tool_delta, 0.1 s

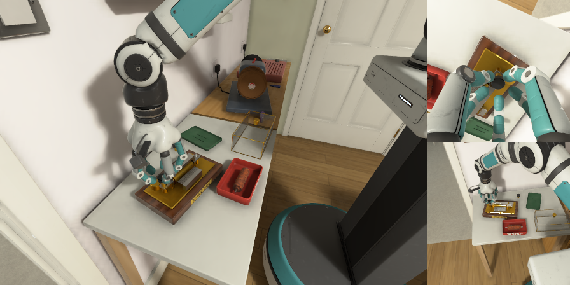R -119 339 344, 0 100 0, -58 0 81, 34, tips 0 -25 146, 24 -8 146, 15 20 147, -15 21 146, -24 -8 146. Camera 443, 1 59 81, 100 -2 0

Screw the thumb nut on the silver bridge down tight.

R500499504500500500499t500500500i500500500m500500500r500500500l500500500
